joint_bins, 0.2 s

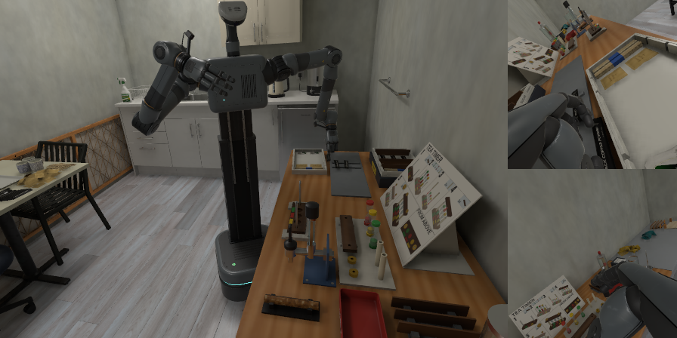R joints 31 47 2 132 77 -77 75, 513 -101 547, -6 83 -55, 100 6 -2, 96, tips 17 -13 122, 29 106 123, 6 107 125, -18 107 121. L joints -48 100 -59 107 75 50 -12, 38 517 31, 1 -1 -100, -97 26 -1, 25, tips 17 -18 108, 27 -75 109, 6 -44 75, -13 -41 66. Torso joints 779. Base. Camera 1488 -211 662, -90 17 -41, 21 98 -6

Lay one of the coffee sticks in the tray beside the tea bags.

128 128 128 128 128 128 128 255 128 128 128 128 128 128 128 128 128 128 128 128 133 118 129 120 124 121 129 67 128 128 128 128 128 128 128 128 128 128 128 128 128 128 128 128
